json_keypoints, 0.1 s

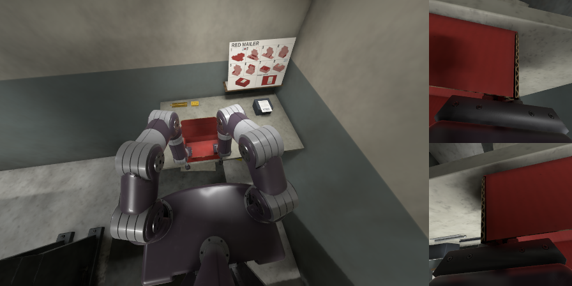R 476 -110 26, 60 0 -80, 1 100 0, 13. L 477 116 29, 62 0 -78, 1 100 0, 14. Base. Camera 7 -10 866, 50 -7 -86, -14 -99 0
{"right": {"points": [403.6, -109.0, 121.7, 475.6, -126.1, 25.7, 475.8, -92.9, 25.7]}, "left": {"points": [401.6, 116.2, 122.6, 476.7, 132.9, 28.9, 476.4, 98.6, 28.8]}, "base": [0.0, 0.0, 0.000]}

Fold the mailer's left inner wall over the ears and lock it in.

{"right": {"points": [400.6, -109.0, 116.2, 476.3, -121.7, 23.2, 476.5, -97.9, 23.2]}, "left": {"points": [400.5, 116.9, 109.9, 476.3, 131.3, 16.7, 475.7, 100.5, 16.6]}, "base": [0.0, 0.1, 0.000]}
